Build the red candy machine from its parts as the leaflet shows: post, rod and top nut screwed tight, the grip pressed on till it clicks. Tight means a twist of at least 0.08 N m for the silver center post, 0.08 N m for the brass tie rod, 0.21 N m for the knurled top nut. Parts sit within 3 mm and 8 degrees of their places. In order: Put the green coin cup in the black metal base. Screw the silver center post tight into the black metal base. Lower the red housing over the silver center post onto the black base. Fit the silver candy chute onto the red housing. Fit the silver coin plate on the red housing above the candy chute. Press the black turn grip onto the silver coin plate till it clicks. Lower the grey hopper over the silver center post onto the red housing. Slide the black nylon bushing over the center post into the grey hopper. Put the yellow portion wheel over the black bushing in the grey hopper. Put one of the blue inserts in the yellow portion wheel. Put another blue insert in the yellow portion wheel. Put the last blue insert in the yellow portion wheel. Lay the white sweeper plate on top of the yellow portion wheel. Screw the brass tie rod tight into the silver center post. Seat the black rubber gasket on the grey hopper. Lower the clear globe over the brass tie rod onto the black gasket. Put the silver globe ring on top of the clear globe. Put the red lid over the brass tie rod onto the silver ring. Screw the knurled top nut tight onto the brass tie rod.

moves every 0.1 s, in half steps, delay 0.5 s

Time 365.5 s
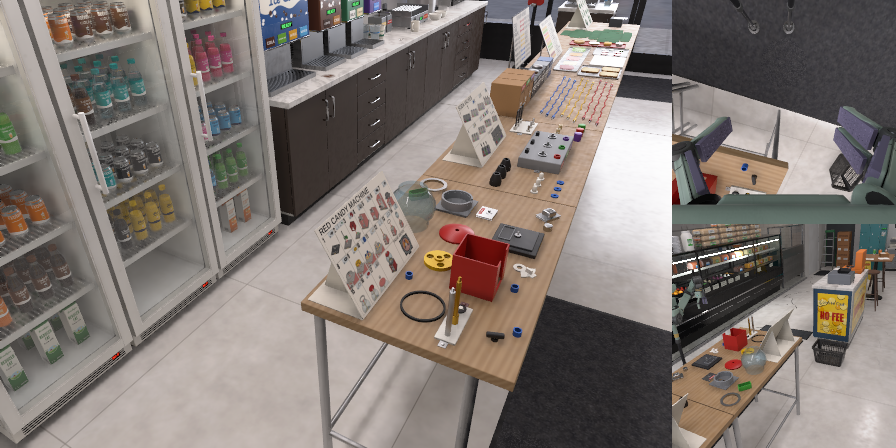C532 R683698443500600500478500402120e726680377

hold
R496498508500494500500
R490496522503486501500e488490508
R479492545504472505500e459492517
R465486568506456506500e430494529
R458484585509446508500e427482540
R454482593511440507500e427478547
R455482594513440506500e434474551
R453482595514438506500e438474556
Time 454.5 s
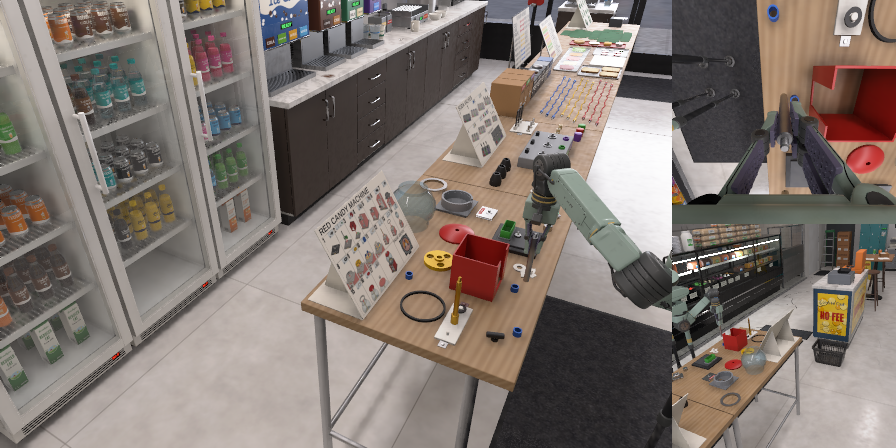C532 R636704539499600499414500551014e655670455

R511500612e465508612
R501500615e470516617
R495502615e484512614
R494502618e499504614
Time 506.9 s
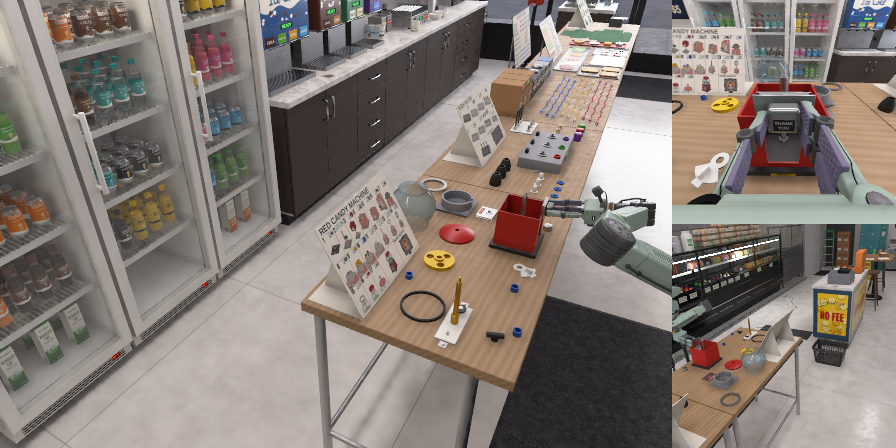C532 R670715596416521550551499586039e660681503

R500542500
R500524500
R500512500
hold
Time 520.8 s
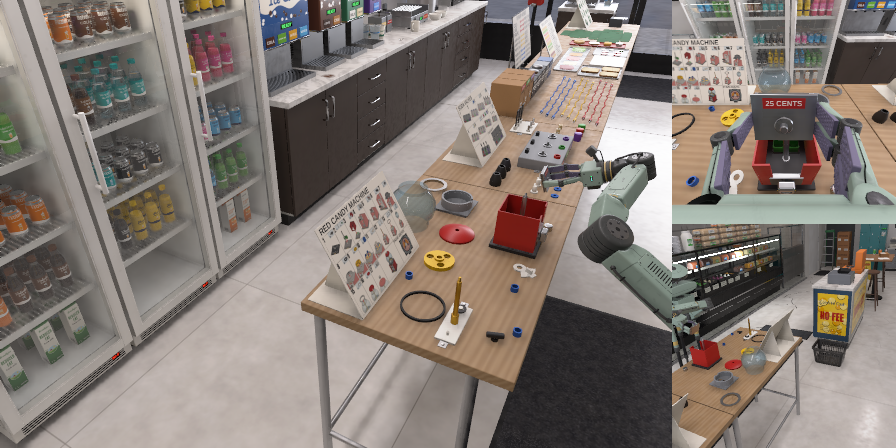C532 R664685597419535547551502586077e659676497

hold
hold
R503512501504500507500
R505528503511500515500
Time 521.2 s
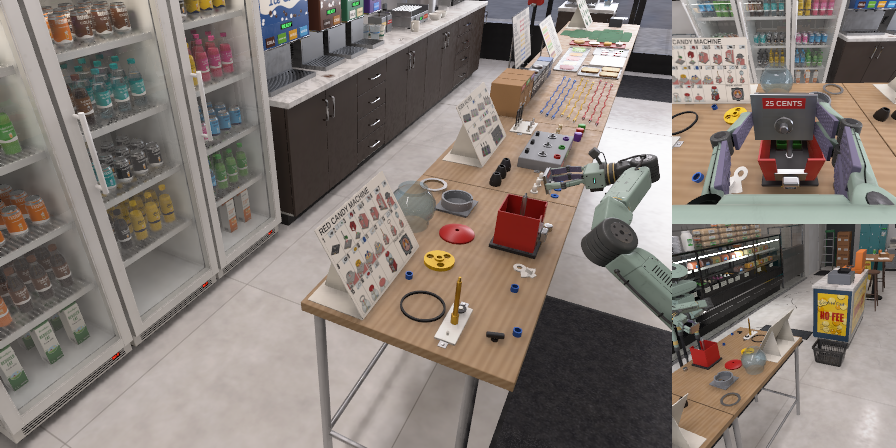C532 R664685596419536547551502586077e659676497

R509552508517500528500
R511568509522500537500
R513572506522500535500
R510564505517500526500
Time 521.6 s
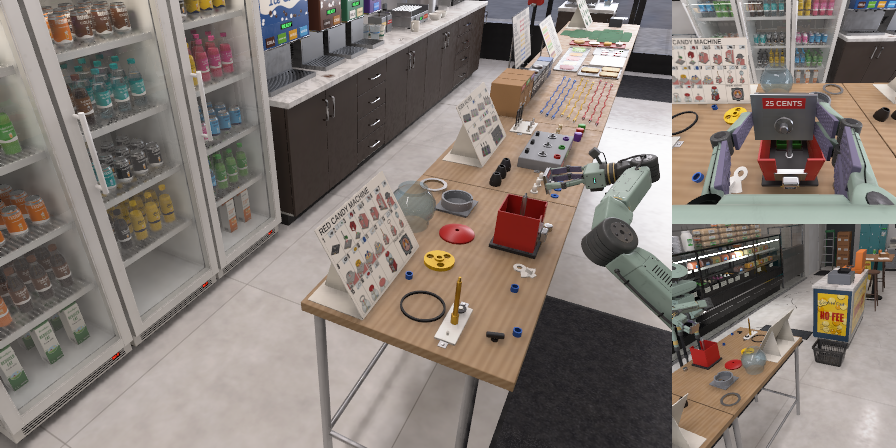C532 R665686596419534547551502586077e659676497

R505542503508500512500
R503524501503500503500
R500510500
hold
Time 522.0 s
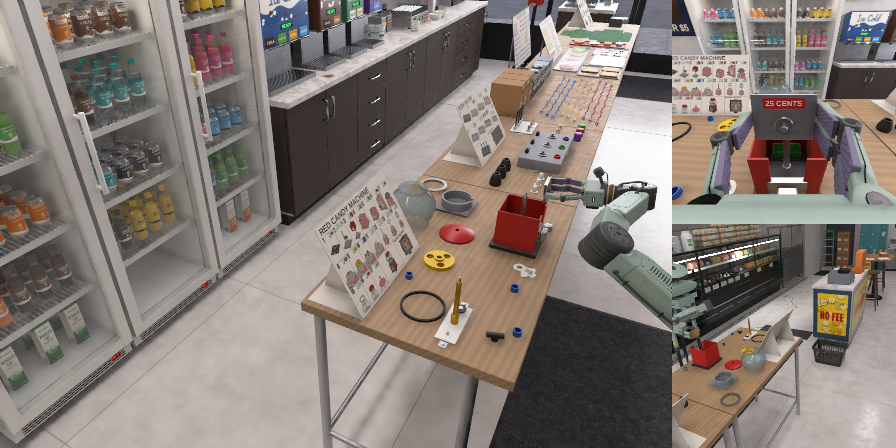C532 R667700597414505550550501586077e659682500

hold
hold
hold
hold
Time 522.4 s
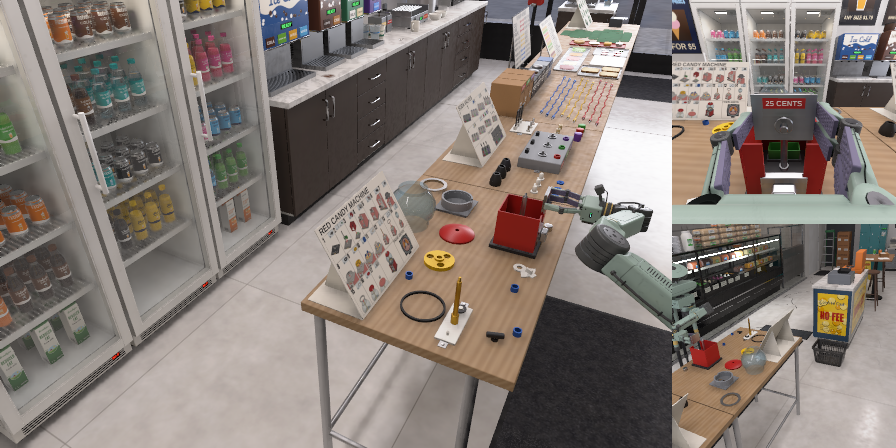C532 R667705598414501550550500586077e659685503

R500498500501500502500
hold
hold
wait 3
R498500501
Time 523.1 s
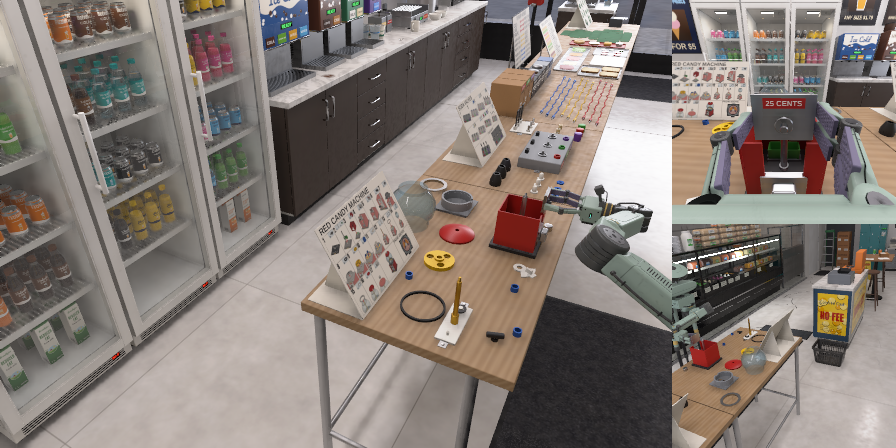C532 R667705598414500550550500586077e660685503

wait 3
R500504500
R500508500500502500500
R500512500
R497512499
R499512498
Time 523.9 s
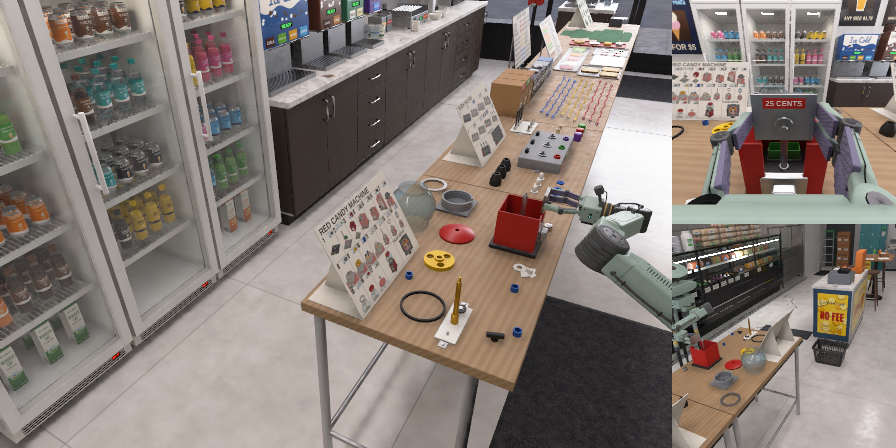C532 R667705598414500550550500586077e659685503

R500508500
R500504500
hold
hold
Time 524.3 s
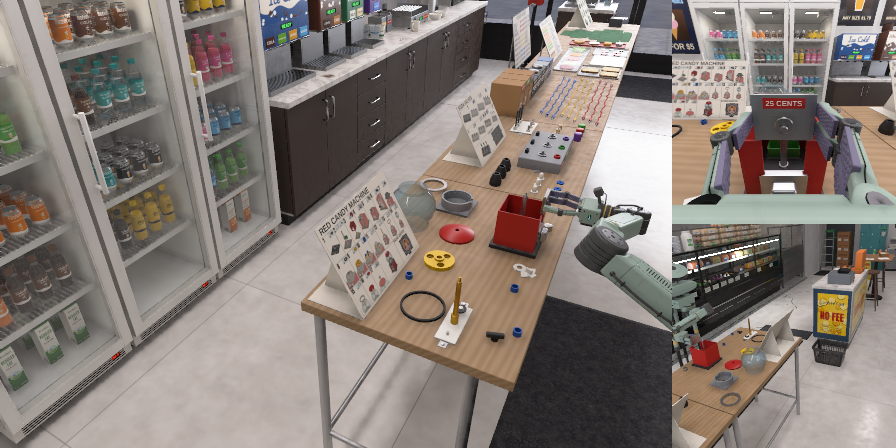C532 R667707598414500551551500586077e659686503

R500502500
R502506499
R502510499e505496503
R502510499e506490500
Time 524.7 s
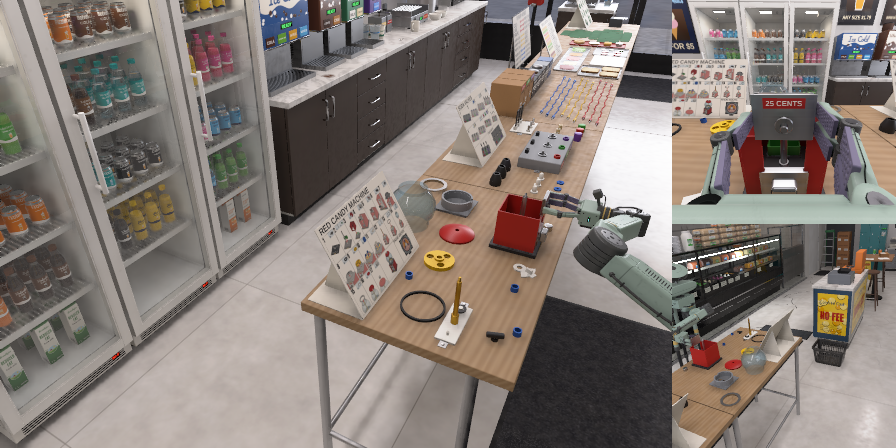C532 R667708598414500551551500586077e659687503

R500506500e508486499
R500504500e508486499
Re504490499
hold
hold
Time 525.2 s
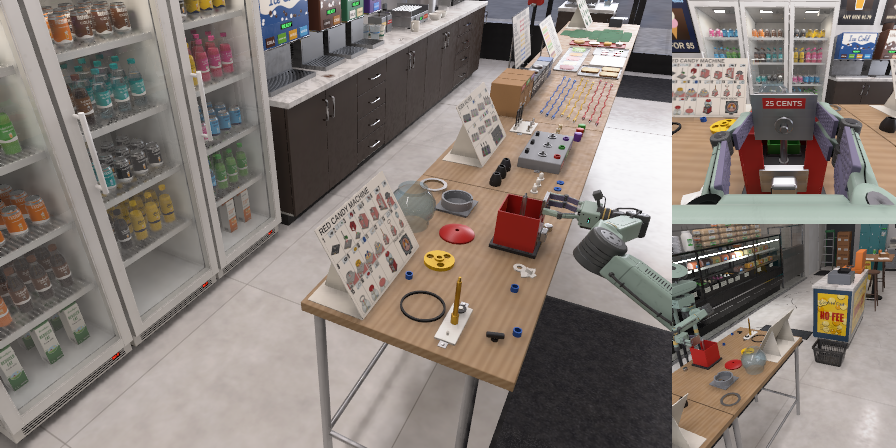C532 R667710598414500551551500586077e660686503

hold
R500510500
R500522500
R500538500
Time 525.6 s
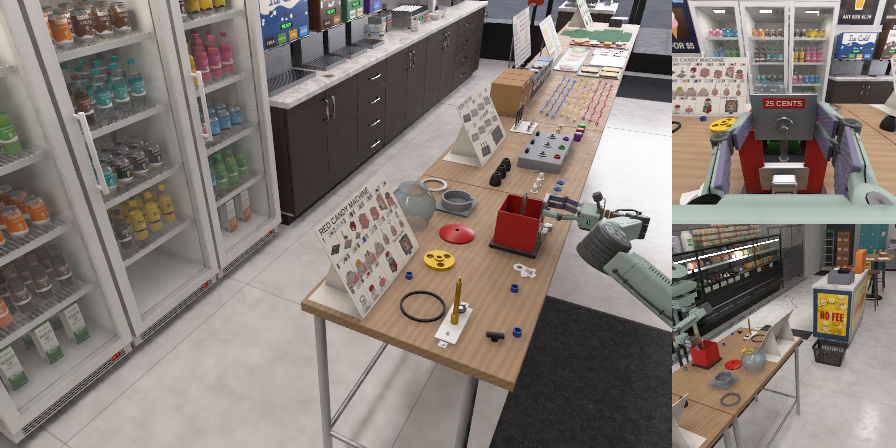C532 R667710598414500551551500586077e661684503

R500546500
R500546500e507508510
R500538500e516492510
R500524500e512490505
R500516500
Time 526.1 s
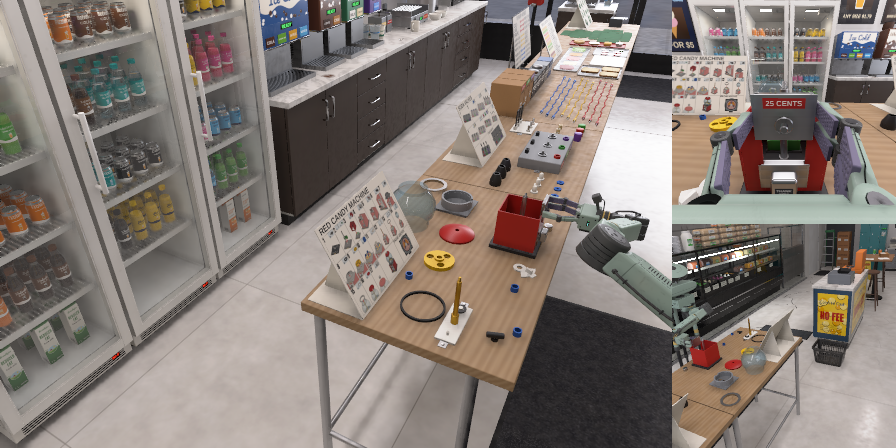C532 R667713598414500551551500586077e660687504

hold
R500500500
hold
hold
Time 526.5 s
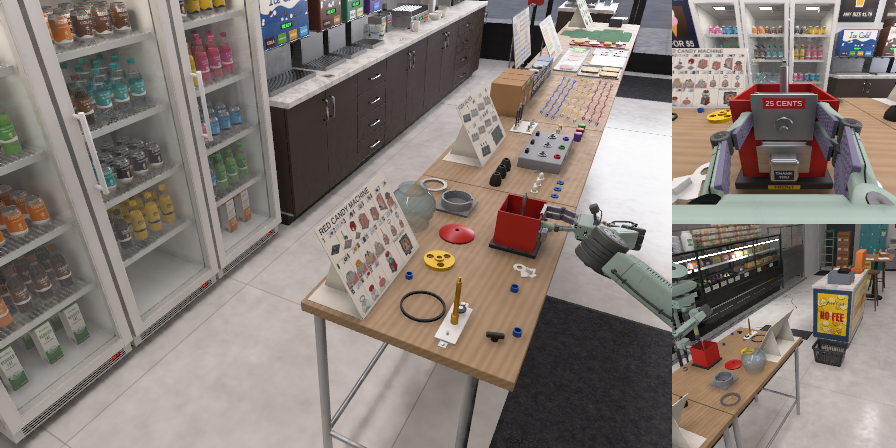C532 R667721598414499551551500586077e662687506

R500500500500500500513
hold
hold
hold
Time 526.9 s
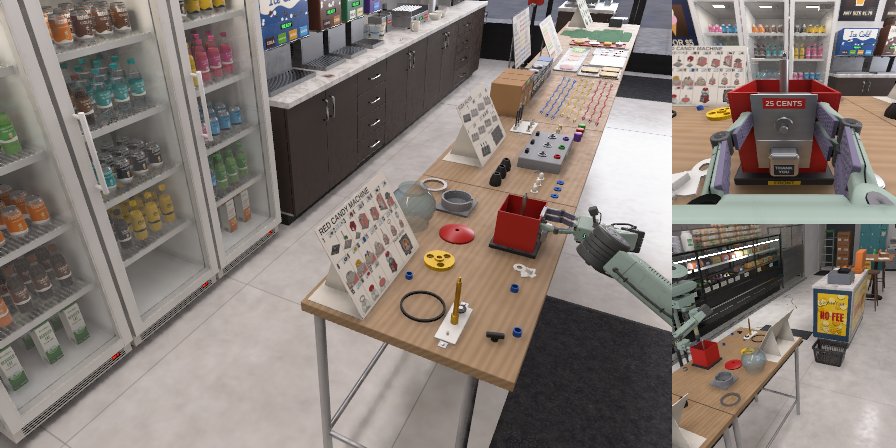C532 R667723598414500551551500586077e662688506

hold
hold
hold
hold
R509500495
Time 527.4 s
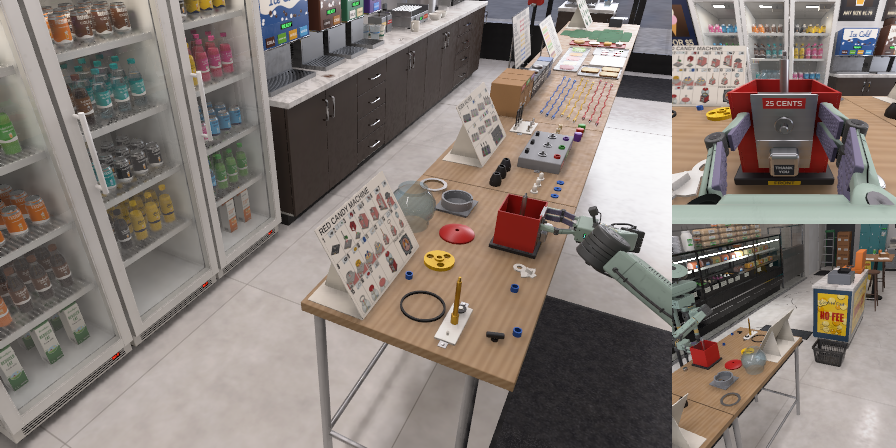C532 R667723598414500551551500586090e662688506

R518500486
R528500470
R528500455500500500460
R505500437500500500460
R473502424499498498460
R443504415497498490460
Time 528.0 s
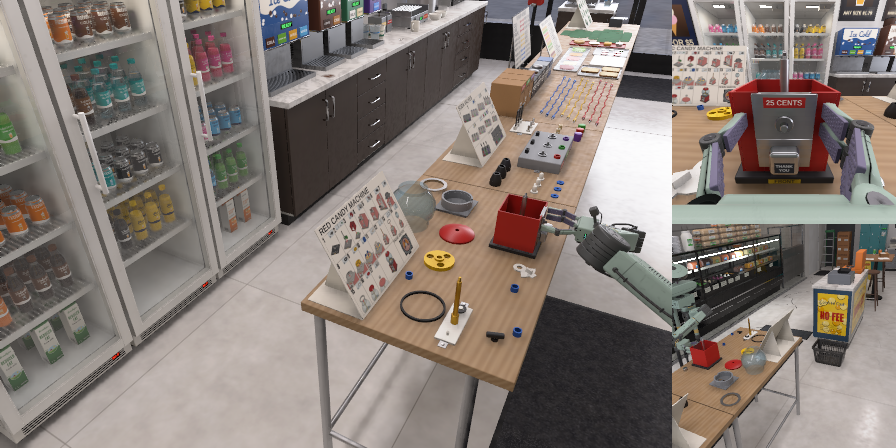C532 R670723596414500551551500586090e663687506

R432504415493498479460e431474409
R426506413488496462460e423476384
R425508411483496449500
R425508411479494442500
